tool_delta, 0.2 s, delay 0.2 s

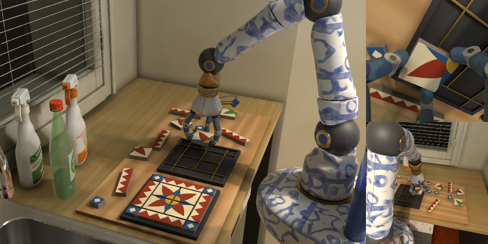R 86 657 1199, -3 100 8, -34 6 -94, 58, tips 0 -33 146, 33 19 147, -34 19 147. Base. Camera 725, 2 45 89, 100 -4 0

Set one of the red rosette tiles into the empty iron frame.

R487535510500499500485t500504499i490496498m511496497 B500500500
